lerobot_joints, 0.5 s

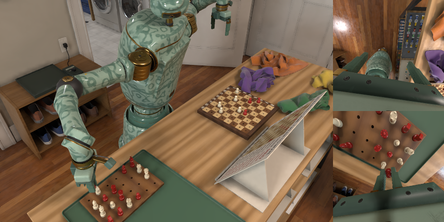R joints 94 115 -77 79 131 -110 -30, 247 -729 860, 0 -1 -100, 50 -87 1, 16. L joints 125 113 -69 140 -136 161 -157, 263 428 947, 1 0 -100, 89 -46 1, 110. Torso joints 152. Base. Camera 742 -1084 1630, -38 67 -64, 88 47 -3
{"right_j1.pos": 93.6, "right_j2.pos": 115.4, "right_j3.pos": -77.0, "right_j4.pos": 79.1, "right_j5.pos": 131.5, "right_j6.pos": -110.3, "right_j7.pos": -29.9, "right_grip.pos": 15, "left_j1.pos": 124.9, "left_j2.pos": 113.1, "left_j3.pos": -68.6, "left_j4.pos": 140.2, "left_j5.pos": -136.1, "left_j6.pos": 161.2, "left_j7.pos": -157.1, "left_grip.pos": 100, "t1.pos": 151.8, "forward.pos": 0.0, "left.pos": 0.0, "turn_left.pos": 0.0}

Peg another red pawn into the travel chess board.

{"right_j1.pos": 88.6, "right_j2.pos": 115.4, "right_j3.pos": -70.6, "right_j4.pos": 103.4, "right_j5.pos": 133.4, "right_j6.pos": -108.9, "right_j7.pos": -5.7, "right_grip.pos": 0, "left_j1.pos": 125.3, "left_j2.pos": 113.1, "left_j3.pos": -69.4, "left_j4.pos": 140.3, "left_j5.pos": -136.1, "left_j6.pos": 160.8, "left_j7.pos": -156.8, "left_grip.pos": 100, "t1.pos": 153.4, "forward.pos": 0.0, "left.pos": 0.0, "turn_left.pos": 0.0}
